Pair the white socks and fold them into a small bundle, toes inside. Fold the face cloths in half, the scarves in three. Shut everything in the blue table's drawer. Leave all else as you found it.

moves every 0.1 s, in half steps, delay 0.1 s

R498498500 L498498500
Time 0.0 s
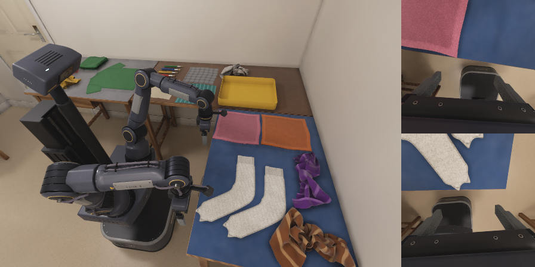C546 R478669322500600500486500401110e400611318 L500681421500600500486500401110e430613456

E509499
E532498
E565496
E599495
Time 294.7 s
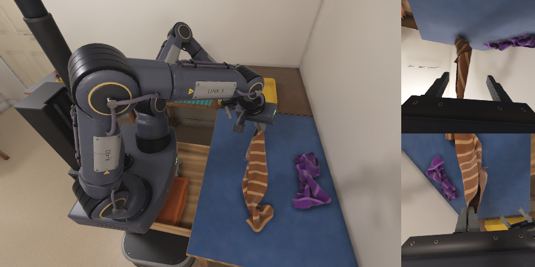C546 R547616368539590522419522554002e460537319 L540650419522530407597500523077e473575478

R500502528
R499502520
hold
hold
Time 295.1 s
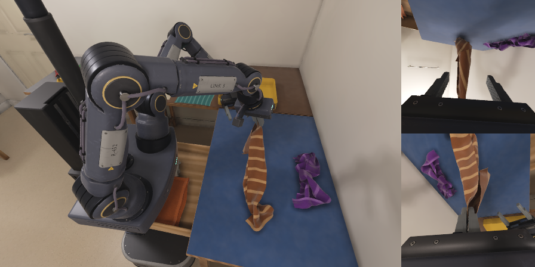C546 R548617374539590522419522554002e462538323 L540650419522530407597500523077e473575478

R498498498
hold
hold
hold
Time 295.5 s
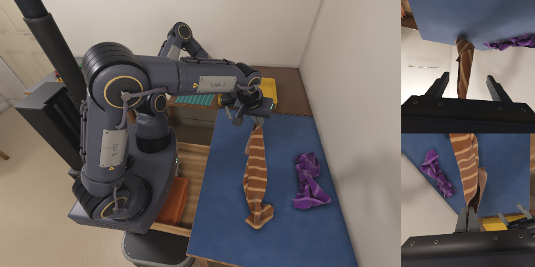C546 R548617374539590522419522554002e462538323 L540650419522530407597500523077e473575478

hold
hold
hold
hold
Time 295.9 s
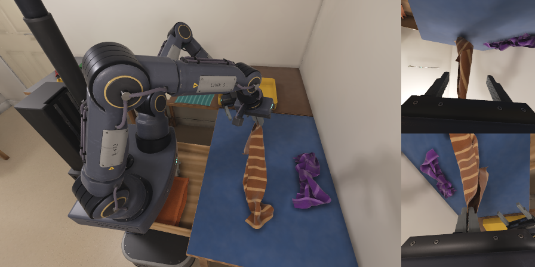C546 R548617374539590522419522554002e462538323 L540650419522530407597500523077e473575478

hold
hold
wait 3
R500498498 B499500500
R504498497 B497500500
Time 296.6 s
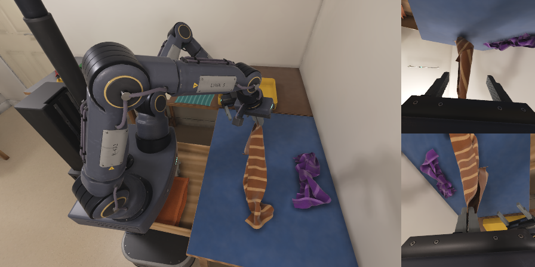C546 R548617374539590522419522554002e462538323 L540650419522530407597500523077e473575478

R506498497 B496500500
R508498497 B494500500
R511498494 B493500500
R513498494 B492500500
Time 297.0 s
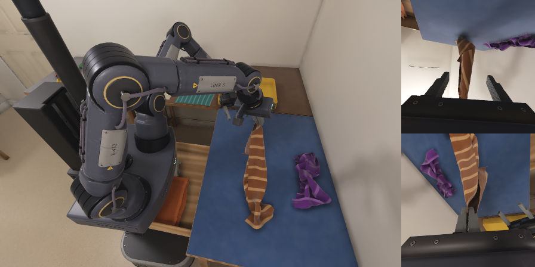C546 R548617374539590522419522554002e461539323 L538650419522530407597500523077e470575479

R515498494 B491501500
R521500495 B489501500
R521498495 L498498498 B487500500
R521496495 B487500500
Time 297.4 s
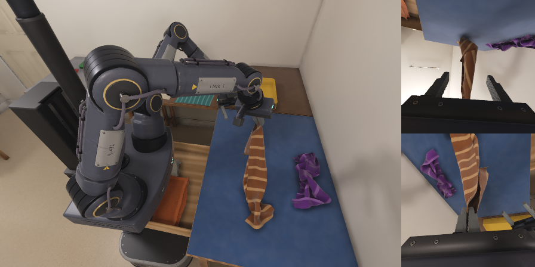C546 R548617374539590522419522554002e460541325 L534650420522530407597500523077e466575480

R525498490 B486500500
R527500492 B485501500
R529500494 B484501500
R529496494 B484501500
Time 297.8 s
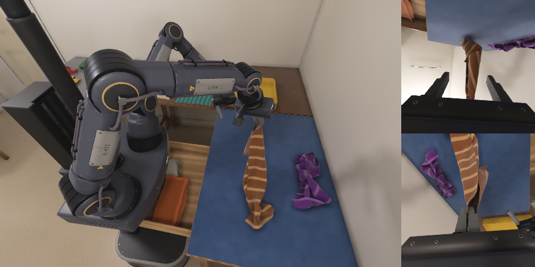C546 R548617374539590522419522554002e458543327 L528650421522530407597500523077e460575481

R531498493 B483500500
R533498489 B483500500
R533498491 B482500500
R531496493 B482501500
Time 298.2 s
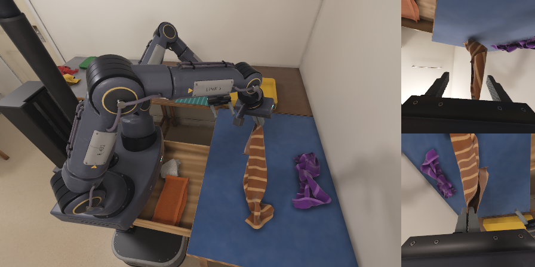C546 R548616374539590522419522554002e456547328 L521650422522530407597500523077e453575482

R531500493 B482501500
R531498491 B483501500
R531498491 B484500500
R531498491 B484500500
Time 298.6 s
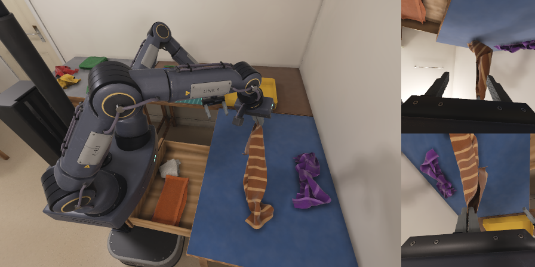C546 R548616374539590522419522554002e454551331 L513650424522530407597500523077e446575483

R529498492 B484500500
R527498492 B484501500
R525498494 B485501500
R525500494 B486501500
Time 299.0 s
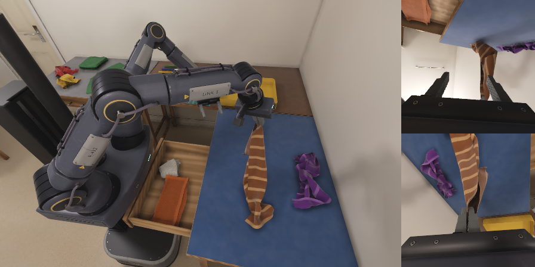C546 R548616374539590522419522554002e453556333 L507650425522530407597500523077e440575484

R523498495 B487500500
R519498493 B489500500
R517498493 B490500500
R516498496 B491500500
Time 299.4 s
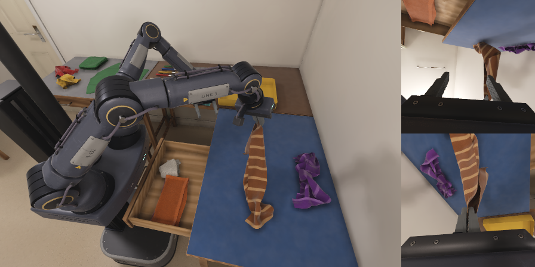C546 R548617374539590522419522554002e452560334 L502650426522530407597500523077e435575485

R514498496 B491500500
R509496495 B493500500
R507498495 B495501500
R506500497 B497500500
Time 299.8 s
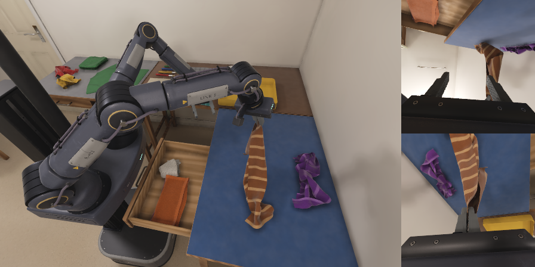C546 R548616374539590522419522554002e451564335 L499650426522530407597500523077e432575486

L500498498 B498500500
hold
hold
hold
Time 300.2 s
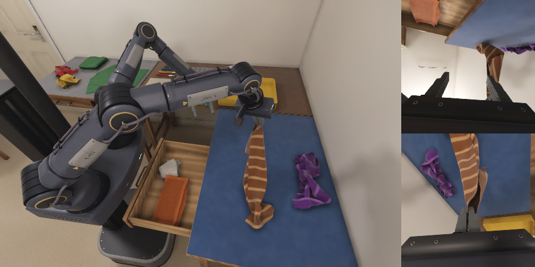C546 R548617374539590522419522554002e451564335 L498650426522530407597500523077e431575486

hold
hold
hold
hold
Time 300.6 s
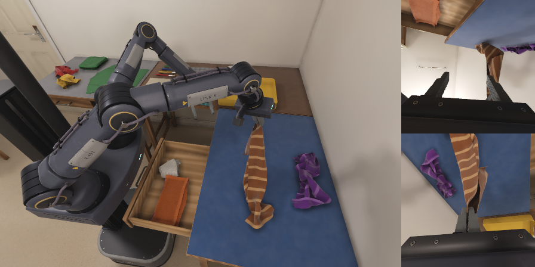C546 R548617374539590522419522554002e451564335 L498650426522530407597500523077e431575486

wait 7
L501502496503500495500
L507508491508502489500
L512516488516504482500
L520522485522506473500e519498489
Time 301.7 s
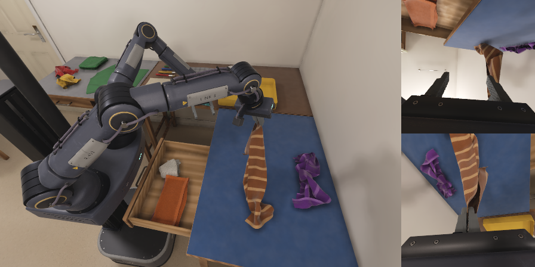C546 R548617374539590522419522554002e451564335 L500652425523534409597492521077e432576485

L526528482527508466500e524496486
L531532479534512459500e526496484
L536536481540516454500e528496482
L540536480545520449500e529496480
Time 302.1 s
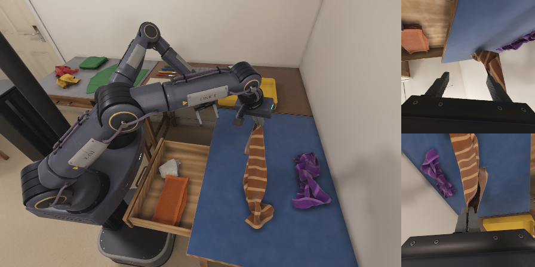C546 R548617374539590522419522554002e451564335 L507659421527547416592461507077e437575482

L545534479550522442500e531494477
L551532476556526437500e534492473
L555528474559532435500e538490466
L558522467563536434500e541490462
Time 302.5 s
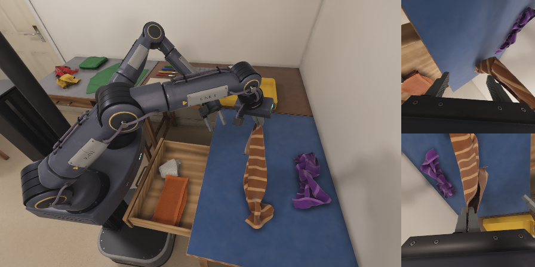C546 R548617374539590522419522554002e451564335 L517666417536563431565430470077e444573477

L558514453567538434500e546490455
L551506436565538436500e551488444
L539500424562536442500
L528496417563536448500
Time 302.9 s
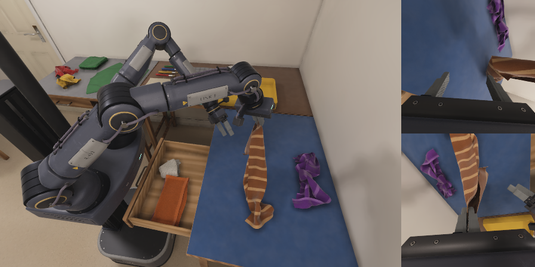C546 R548617374539590522419522554002e451564335 L528669405551571451518436426077e454571466

L520488416564536450500e547484422
L513482421564534452500e541484421
L502480433563532459500e533486424
L497476438563530461500e528484427
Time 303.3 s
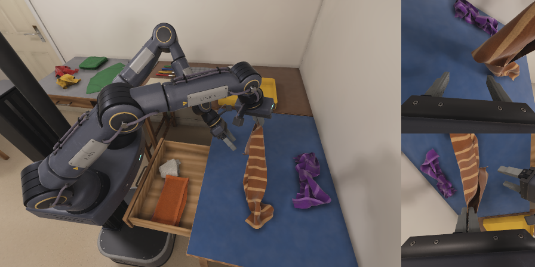C546 R548617374539590522419522554002e451564335 L532666388565569469480476405077e462568450

L492472447559526463500e522486428
L489470453556524466500e516486431
L488470461548522471500e509488440
L485472468543518476500e507490449
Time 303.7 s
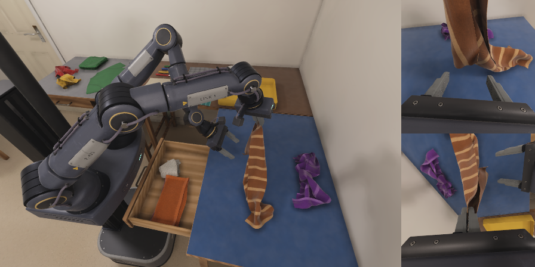C546 R548617374539590522419522554002e451564335 L530660378577562482462521410077e466565437

L486472474539514478500e506492455
L487476480532510483500e503492463
L490482485521508489500e502496475
L493488491513504492500e502498486
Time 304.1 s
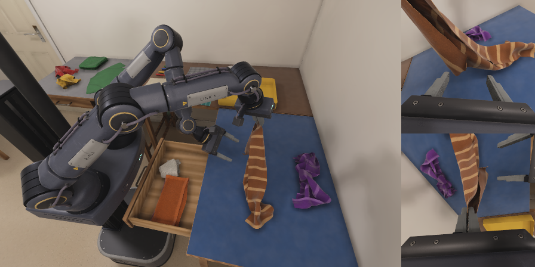C546 R548617374539590522419522554002e451564335 L528655374583555489459546421077e466563429

hold
L498498498502500500500
hold
hold
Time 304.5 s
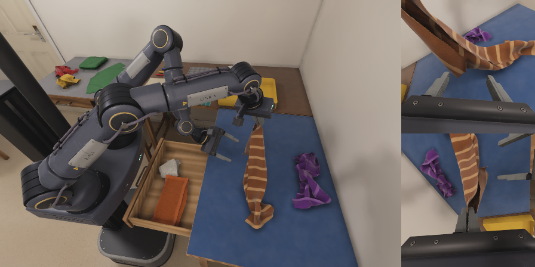C546 R548617374539590522419522554002e451564335 L528655374583554490459548423077e466563428

hold
hold
L498498500
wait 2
L500500500500500500493
L504500499500500500478
L508502499
L512504498500500500466
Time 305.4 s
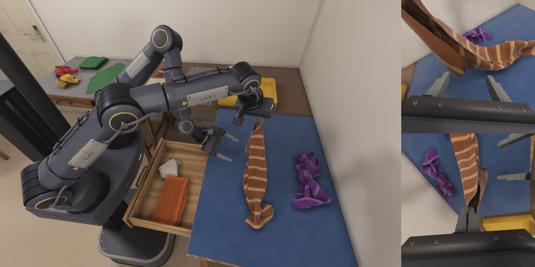C546 R548617374539590522419522554002e451564335 L528655374583554490459548423060e466563428

L516506498
L518508495500500500489
L520510495
L521512495500500498497
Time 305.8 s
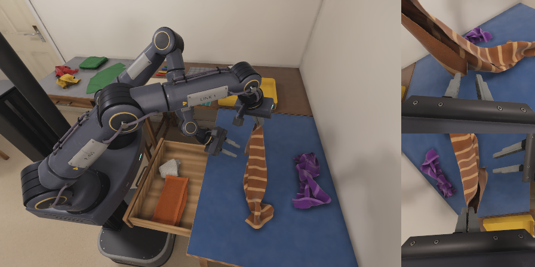C546 R548617374539590522419522554002e451564335 L532657373583555490459548423030e468565427

L522512497
L522512497
L522512497
L520514495500500500497
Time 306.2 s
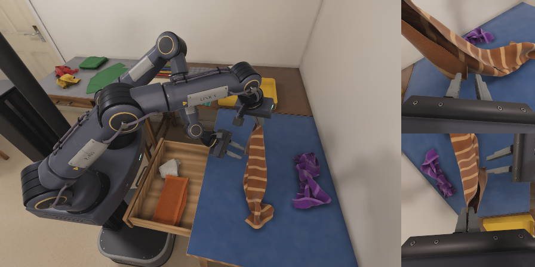C546 R548617374539590522419522554002e451564335 L537659373584554490460549423027e471569426

L516512496
L514508496
L510506499
L508502499
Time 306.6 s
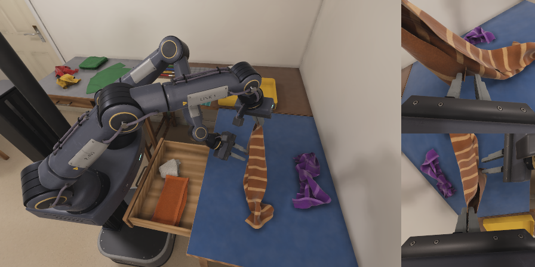C546 R548617374539590522419522554002e451564335 L541662372584554490459548422024e472571425

hold
L500500498
hold
hold
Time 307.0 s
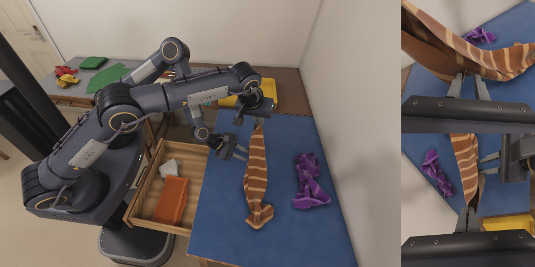C546 R548617374539590522419522554002e451564335 L542663372584554490459548422024e473572425

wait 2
L502500500500500500497
L508504501
L510506501500500500495
L510504501
